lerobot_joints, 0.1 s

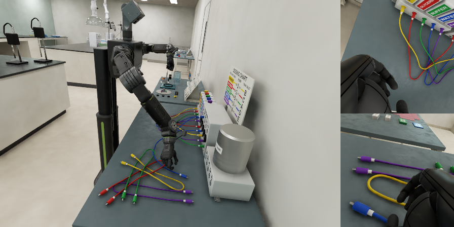R joints 73 65 -126 79 -142 58 -6, 445 -582 40, 42 -16 -89, -36 -93 0, 11, tips 14 23 90, 14 56 91, 5 36 63, -8 33 55, -18 32 50. L joints 111 97 -105 129 -57 74 -90, 331 240 366, -27 -91 -32, -43 -18 88, 10, tips 15 -23 91, 14 -56 92, 5 -36 62, -9 -34 55, -18 -33 50. Torso joints 871. Base. Camera 414 -1264 628, -2 91 -41, 99 6 9
{"right_j1.pos": 73.0, "right_j2.pos": 64.8, "right_j3.pos": -126.0, "right_j4.pos": 78.6, "right_j5.pos": -142.1, "right_j6.pos": 58.5, "right_j7.pos": -5.9, "right_grip.pos": 14, "right_thumb_x.pos": 14.3, "right_thumb_y.pos": 22.6, "right_thumb_z.pos": 90.3, "right_index_x.pos": 14.3, "right_index_y.pos": 56.3, "right_index_z.pos": 91.4, "right_middle_x.pos": 5.1, "right_middle_y.pos": 36.5, "right_middle_z.pos": 62.5, "right_ring_x.pos": -8.4, "right_ring_y.pos": 33.3, "right_ring_z.pos": 55.3, "right_little_x.pos": -17.9, "right_little_y.pos": 32.4, "right_little_z.pos": 49.8, "left_j1.pos": 111.2, "left_j2.pos": 97.0, "left_j3.pos": -104.6, "left_j4.pos": 129.3, "left_j5.pos": -57.1, "left_j6.pos": 73.9, "left_j7.pos": -89.6, "left_grip.pos": 13, "left_thumb_x.pos": 14.7, "left_thumb_y.pos": -23.3, "left_thumb_z.pos": 90.6, "left_index_x.pos": 14.3, "left_index_y.pos": -55.8, "left_index_z.pos": 91.9, "left_middle_x.pos": 5.1, "left_middle_y.pos": -36.3, "left_middle_z.pos": 62.3, "left_ring_x.pos": -8.7, "left_ring_y.pos": -34.1, "left_ring_z.pos": 55.3, "left_little_x.pos": -18.1, "left_little_y.pos": -32.8, "left_little_z.pos": 49.8, "t1.pos": 871.2, "forward.pos": 0.0, "left.pos": 0.0, "turn_left.pos": 0.0}

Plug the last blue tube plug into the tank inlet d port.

{"right_j1.pos": 72.8, "right_j2.pos": 64.3, "right_j3.pos": -126.0, "right_j4.pos": 78.0, "right_j5.pos": -141.9, "right_j6.pos": 58.2, "right_j7.pos": -5.8, "right_grip.pos": 14, "right_thumb_x.pos": 14.4, "right_thumb_y.pos": 22.1, "right_thumb_z.pos": 90.5, "right_index_x.pos": 13.8, "right_index_y.pos": 56.3, "right_index_z.pos": 91.3, "right_middle_x.pos": 5.0, "right_middle_y.pos": 36.6, "right_middle_z.pos": 62.7, "right_ring_x.pos": -8.4, "right_ring_y.pos": 33.4, "right_ring_z.pos": 54.8, "right_little_x.pos": -17.3, "right_little_y.pos": 32.7, "right_little_z.pos": 49.5, "left_j1.pos": 111.2, "left_j2.pos": 97.0, "left_j3.pos": -104.6, "left_j4.pos": 129.3, "left_j5.pos": -57.1, "left_j6.pos": 73.9, "left_j7.pos": -89.6, "left_grip.pos": 13, "left_thumb_x.pos": 14.8, "left_thumb_y.pos": -22.7, "left_thumb_z.pos": 90.5, "left_index_x.pos": 13.7, "left_index_y.pos": -55.8, "left_index_z.pos": 91.6, "left_middle_x.pos": 5.1, "left_middle_y.pos": -36.2, "left_middle_z.pos": 62.2, "left_ring_x.pos": -8.8, "left_ring_y.pos": -34.2, "left_ring_z.pos": 55.3, "left_little_x.pos": -17.3, "left_little_y.pos": -32.8, "left_little_z.pos": 49.1, "t1.pos": 871.2, "forward.pos": 0.1, "left.pos": 0.0, "turn_left.pos": 0.0}
